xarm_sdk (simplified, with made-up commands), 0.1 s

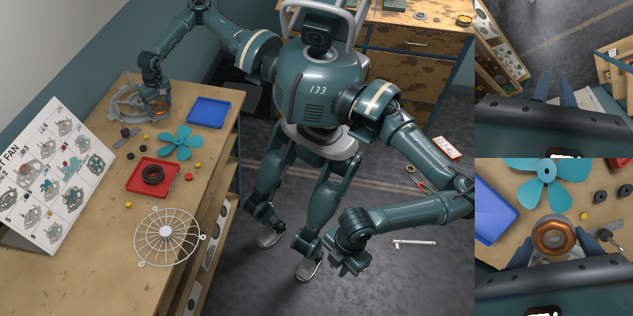R 300 -490 110, 0 0 -100, 100 -6 0, 79. L 429 365 149, 0 0 -100, 20 98 0, 20. Base. Camera 911 471 1065, -49 -45 -75, -66 75 -2
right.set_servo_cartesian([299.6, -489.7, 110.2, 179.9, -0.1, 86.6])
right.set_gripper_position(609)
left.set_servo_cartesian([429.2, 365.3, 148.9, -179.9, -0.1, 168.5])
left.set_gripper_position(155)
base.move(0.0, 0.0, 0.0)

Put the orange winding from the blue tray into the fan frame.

right.set_servo_cartesian([289.2, -541.9, 116.2, 180.0, 0.4, 84.6])
right.set_gripper_position(532)
left.set_servo_cartesian([429.0, 365.7, 149.0, -179.9, -0.1, 168.5])
base.move(-0.2, -0.2, 0.0)
